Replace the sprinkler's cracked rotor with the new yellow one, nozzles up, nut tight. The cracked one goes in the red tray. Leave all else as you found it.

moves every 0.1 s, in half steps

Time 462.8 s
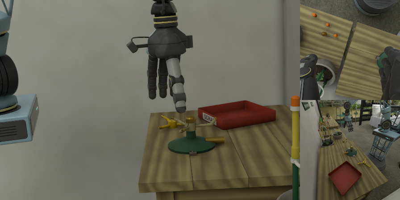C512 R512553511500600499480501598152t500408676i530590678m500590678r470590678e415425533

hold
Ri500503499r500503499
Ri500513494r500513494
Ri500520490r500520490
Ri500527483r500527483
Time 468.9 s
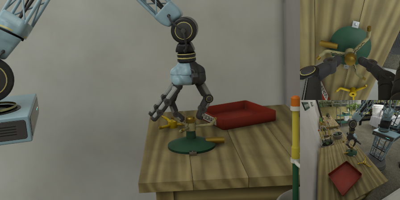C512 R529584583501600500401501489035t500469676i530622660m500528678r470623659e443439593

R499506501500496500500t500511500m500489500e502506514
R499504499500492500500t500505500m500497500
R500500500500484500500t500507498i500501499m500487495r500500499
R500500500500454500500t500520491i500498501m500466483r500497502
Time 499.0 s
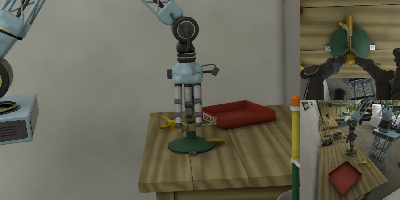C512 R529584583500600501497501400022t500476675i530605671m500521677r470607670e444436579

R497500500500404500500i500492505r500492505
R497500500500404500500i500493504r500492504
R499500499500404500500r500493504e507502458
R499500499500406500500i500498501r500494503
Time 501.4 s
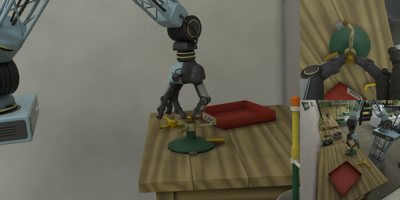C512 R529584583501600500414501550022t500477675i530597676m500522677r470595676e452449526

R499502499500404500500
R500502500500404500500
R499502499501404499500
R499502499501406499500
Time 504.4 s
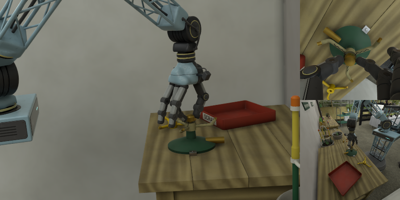C512 R529585583501600500415501447029t500473675i530596676m500525677r470596676e456460511

R497500500500574503500t500493500i500516491m500507500r500519489
R500498503500590500500t500493501i500517490m500505501r500520488
R501498501500594500500t500498501i500514491m500502501r500516489
R500500500499594501500i500512492r500511491e493468545
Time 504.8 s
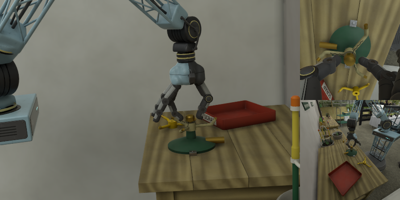C512 R529585583501600500400501506042t500466676i530613666m500531678r470616664e454453520

R500500500499596501500t500501500i500509493r500507494
R500498500499596501500i500507494r500505496
R499498501500594500500
R500500500500594500500i500503497
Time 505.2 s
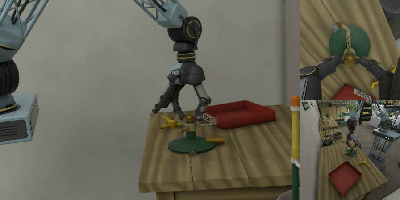C512 R529584583500600500428500570041t500467676i530620661m500531678r470625657e452447530

R500500500499596501500
R500500500499598501500i500503497e493482542
R500500500500598500500i500503497
R499498499500600500500i500503497
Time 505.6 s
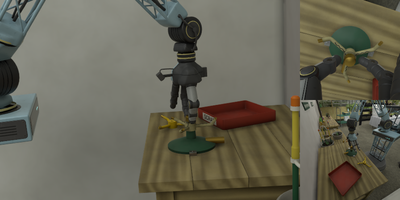C512 R529585583500600499493501600041t500467676i530618663m500531678r470625657e450442540

R499498501499584501500i500503497
R499500501499546501500i500504497
R501500499
hold
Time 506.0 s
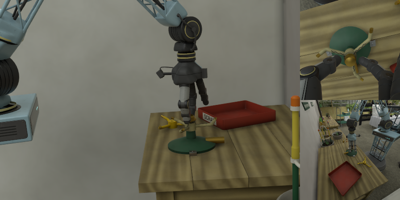C512 R529584583499600499532501595041t500467676i530617663m500531678r470624657e449440546

Ri500505496
Rt500503500i500505495m500497500
R499500499500496500500t500507500m500493500
Rt500506500m500495500
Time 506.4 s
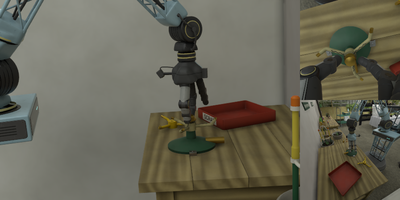C512 R529584583499600499531501595036t500469676i530623658m500528678r470624657e449441545

R500500500500496500500t500505500m500495500
R500500500500494500500t500505500m500495500
R500500500500492500500t500501500m500498500
R500500500501476499500t500506498i500497503m500489496r500498502
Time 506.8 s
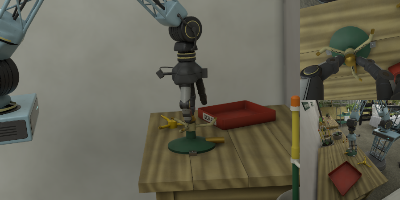C512 R529584583499600499528501596027t500474676i530625657m500525679r470624657e450441545

R500500500501442499500t500513495i500494505m500479491r500494505
R499500499500414500500t500519493i500493506m500472488r500493506
R500498500500404500500t500518493i500492506r500492506
R500498500501402499500t500518493i500492506m500472488r500492506e507522446
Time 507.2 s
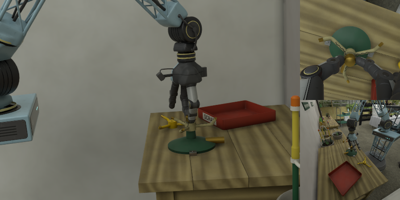C512 R529584583500600499472501596023t500476675i530617663m500522677r470618663e451443538

R500498500501402499500i500492506r500492506
R500498500501402499500i500492505r500492505
R500498500500402500500i500492505m500473489r500492505
R500500500500404500500i500492505r500492505
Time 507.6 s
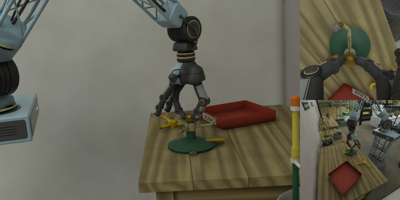C512 R529584583500600499415501553023t500476675i530607669m500522677r470607670e452448527

R500500500501406499500i500492505r500492505
R500500500501406499500i500492504e509534448
R500500500500406500500
R500500500500406500500t500519493i500495502r500499500
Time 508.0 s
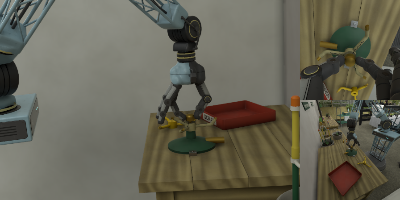C512 R529584582500600500401500485023t500476675i530598675m500522677r470600675e455455517

R499500501501410499500
R499498499501436499500
R497496500500472500500i500498501r500497501
R499494501500494500500
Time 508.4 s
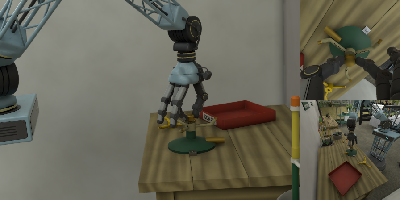C512 R529584582501600500419501441023t500476675i530595676m500522677r470599675e456461510

R499496501500500500500r500496501
R499498499
hold
hold
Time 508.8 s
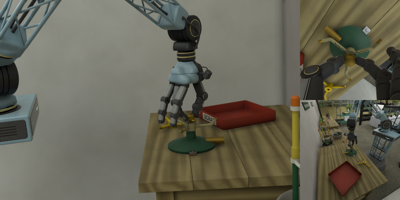C512 R529584583501600500419501441023t500476675i530594676m500522677r470594676e455460510

R500488500
R499474499500504500500
R499456484500514500500e476480495
R503448465500526500500e465474489
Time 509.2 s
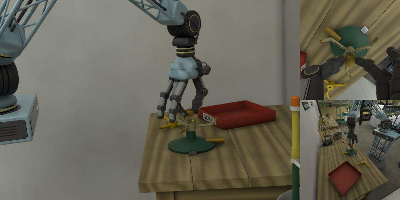C512 R529580582501600500418501443023t500476675i530594676m500522677r470594676e453458510

R505462432500532500500
R507484405500534500500
R509500390501534501500
R509504387499534501500
